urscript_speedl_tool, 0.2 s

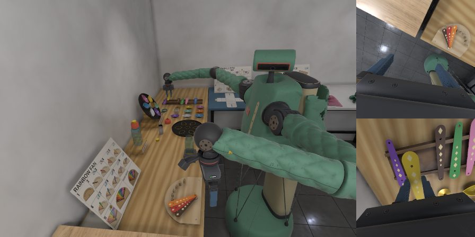R -156 841 2087, 0 100 1, 99 0 -11, 30. L 66 551 509, 0 100 0, -9 0 100, 110. Base. Camera 934, -3 47 88, 100 7 0

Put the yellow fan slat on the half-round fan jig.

speedl(in_tool([-0.256, 0.037, -0.092, 0.00, 0.00, -0.25]), a=5) # right
rq_move(193) # right
speedl(in_tool([-0.002, -0.002, 0.000, 0.00, 0.00, 0.00]), a=5) # left
rq_move(0) # left
set_base([0.000, 0.000, 0.00])
